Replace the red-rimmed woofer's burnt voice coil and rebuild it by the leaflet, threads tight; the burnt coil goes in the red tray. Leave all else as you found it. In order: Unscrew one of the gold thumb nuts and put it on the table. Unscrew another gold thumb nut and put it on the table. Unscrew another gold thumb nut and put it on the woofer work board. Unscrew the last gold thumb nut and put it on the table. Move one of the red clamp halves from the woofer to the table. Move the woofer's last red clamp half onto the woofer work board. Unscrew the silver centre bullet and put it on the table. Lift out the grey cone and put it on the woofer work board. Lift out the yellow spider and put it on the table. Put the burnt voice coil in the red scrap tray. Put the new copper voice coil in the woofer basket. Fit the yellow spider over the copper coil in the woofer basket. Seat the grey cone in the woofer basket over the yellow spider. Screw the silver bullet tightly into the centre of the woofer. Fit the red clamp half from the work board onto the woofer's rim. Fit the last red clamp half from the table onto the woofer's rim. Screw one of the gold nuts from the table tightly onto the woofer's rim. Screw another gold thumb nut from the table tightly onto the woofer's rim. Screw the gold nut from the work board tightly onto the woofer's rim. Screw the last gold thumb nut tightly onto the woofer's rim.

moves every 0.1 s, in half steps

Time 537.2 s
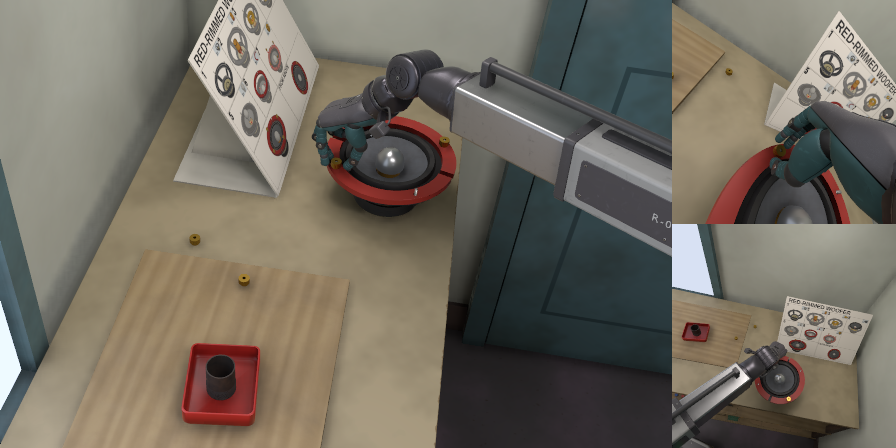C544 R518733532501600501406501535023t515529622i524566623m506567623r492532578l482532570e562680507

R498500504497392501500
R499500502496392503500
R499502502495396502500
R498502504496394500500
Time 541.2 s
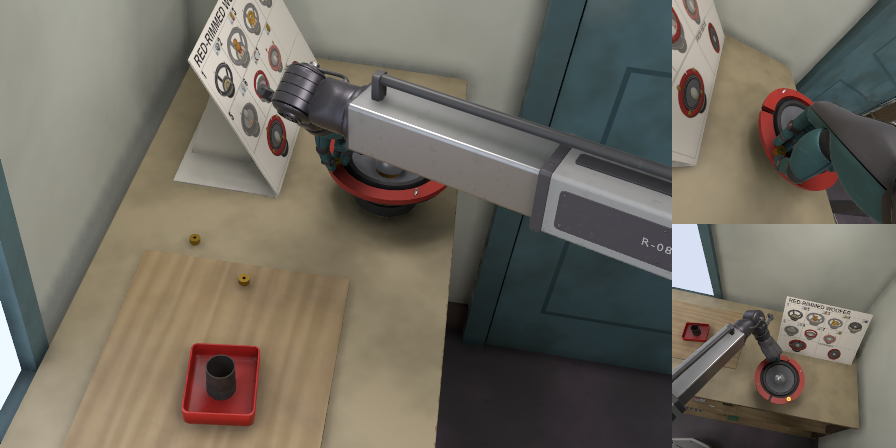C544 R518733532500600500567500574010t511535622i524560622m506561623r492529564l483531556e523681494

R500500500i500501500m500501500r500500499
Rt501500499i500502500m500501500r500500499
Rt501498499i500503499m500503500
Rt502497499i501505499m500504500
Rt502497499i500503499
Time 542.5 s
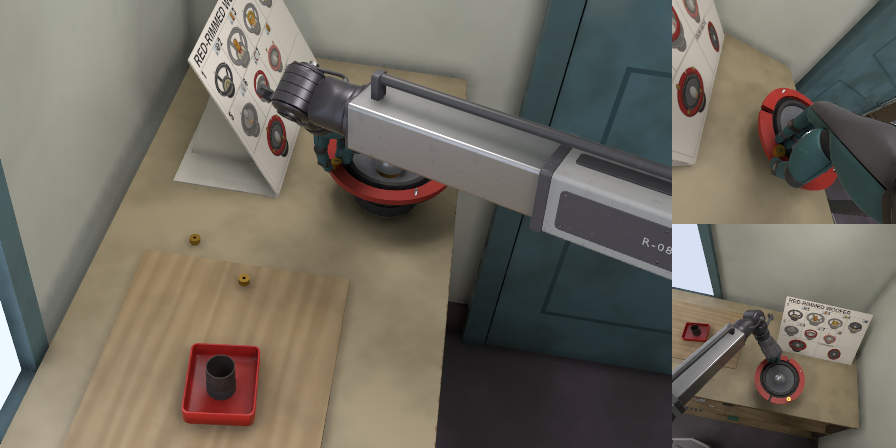C544 R518733532500600500567500574022t515529622i524566623m506566623r491531577l482532569e523680495

R489456490500488500500t500499501i500502500m500501500l500500502
R467462466500458500500t500498501m500502500
R446478441500426500500
R437490428500410500500t500499500
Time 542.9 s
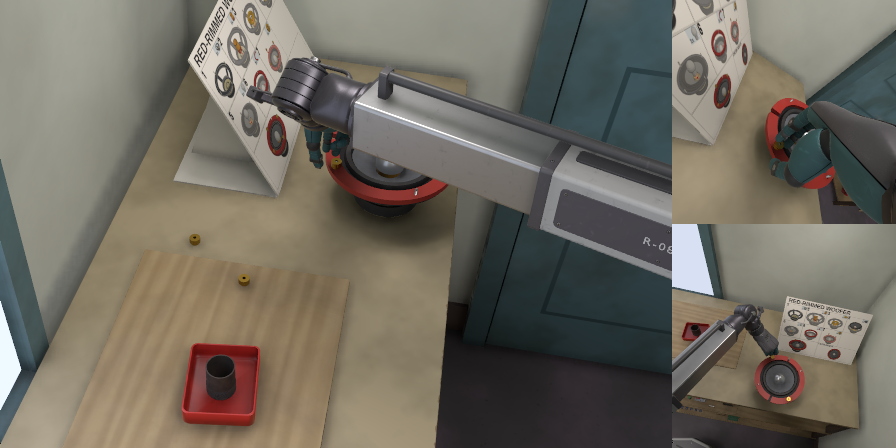C544 R513726527500600500549500587025t515528622i524568623m506567623r491532578l482532570e524674485

R435496422499408502500
R438500421497408501500
R439500419497406501500
R441500416499406502500
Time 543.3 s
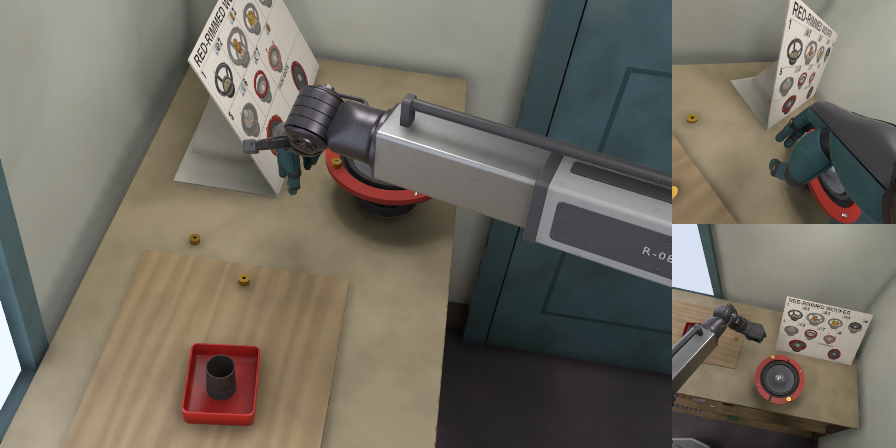C544 R497725508502600500473501596026t515527622i524568623m506568623r491532578l482532570e530673470

R445502416498408504500
R448508415496406503500
R452518419497412501500
R463540438499434502500
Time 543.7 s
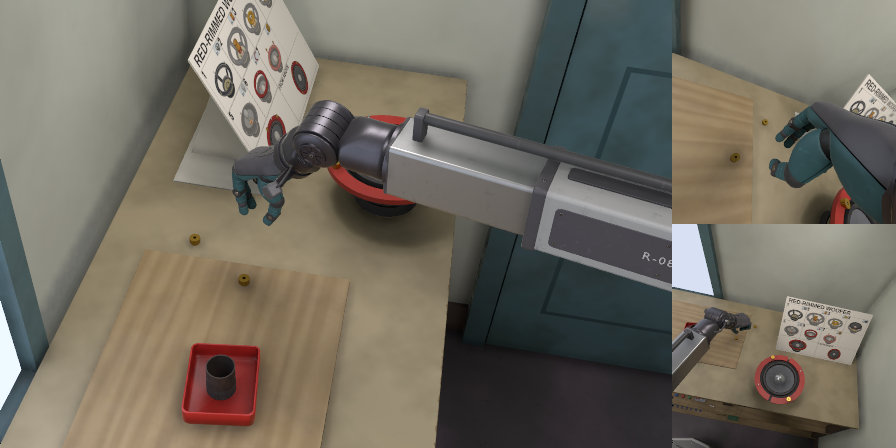C544 R487726491501600500423501564026t515527622i524568623m506568623r491532578l482532570e533674465

R477564460498456504500
R489578481496478503500
R495582496
R499572502
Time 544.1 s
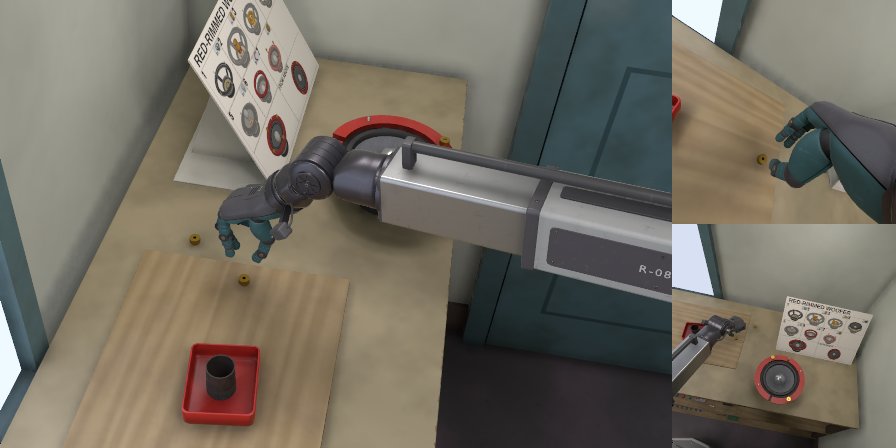C544 R483742484501600500409500540026t515527622i524568623m506568623r491532578l482532570e532687465

R501558503
R502532501
hold
R499500502
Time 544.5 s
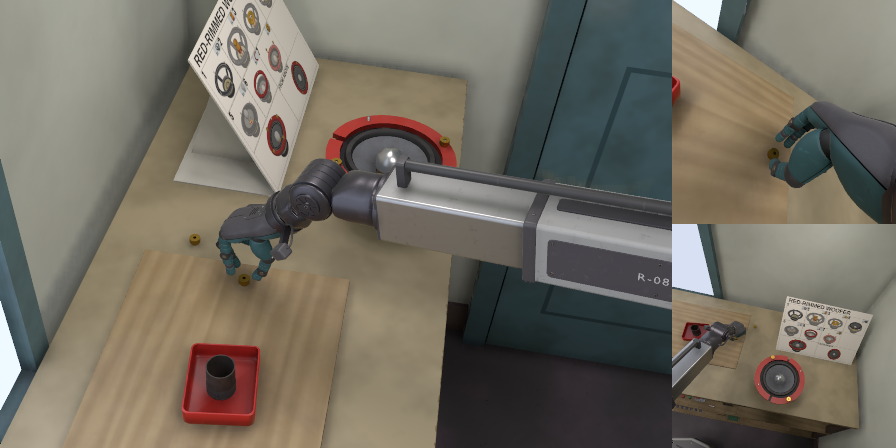C544 R483750484500600500409500541026t515527622i524568623m506568623r491532578l482532570e532694465

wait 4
R499498502
hold
hold
hold
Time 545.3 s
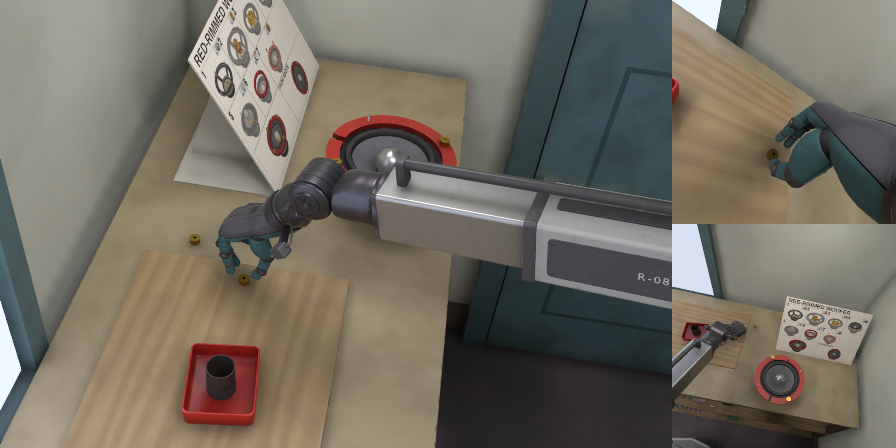C544 R483750484500600500409500541026t515527622i524568623m506568623r491532578l482532570e532694465

R499512502
R499522502
R499524502
R502522501
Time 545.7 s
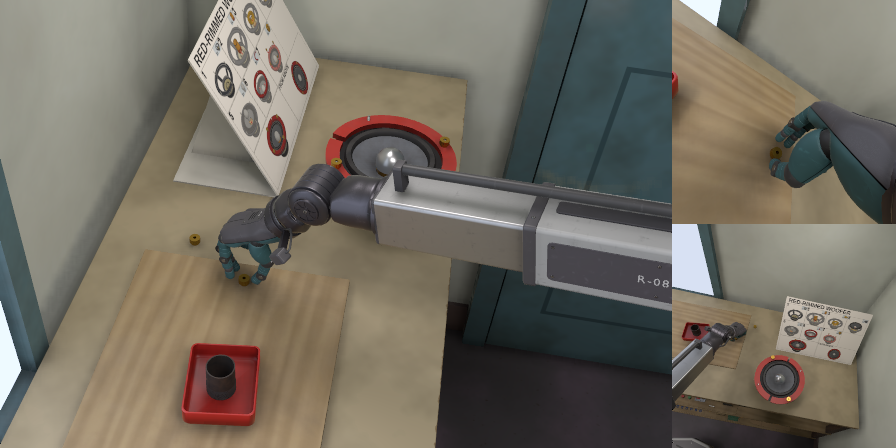C544 R483753484500600500409500541026t515527622i524568623m506568623r491532578l482532570e532697465

R502514501
hold
hold
Rt500504500i500494500m500496500
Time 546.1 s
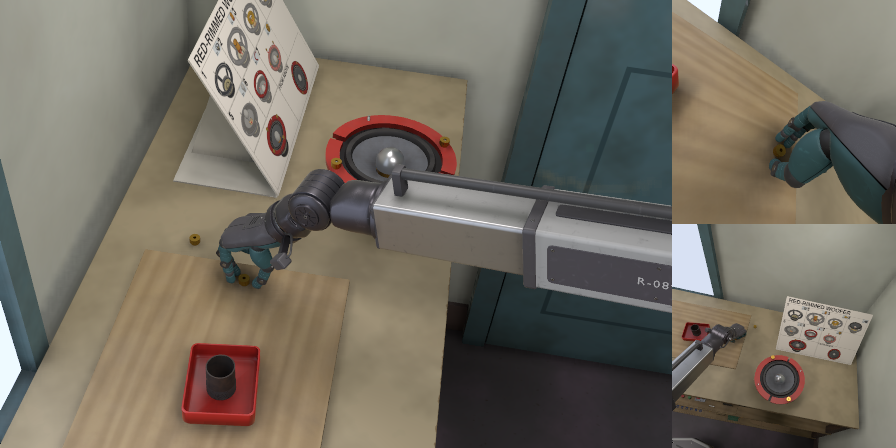C544 R483755484500600500409500541026t515527622i524568623m506568623r491532578l482532570e532699465

Rt500506500i500493499m500494500
Ri500493499
Rt500505500i500496499m500494500
Rt500502499i500501500m500499499
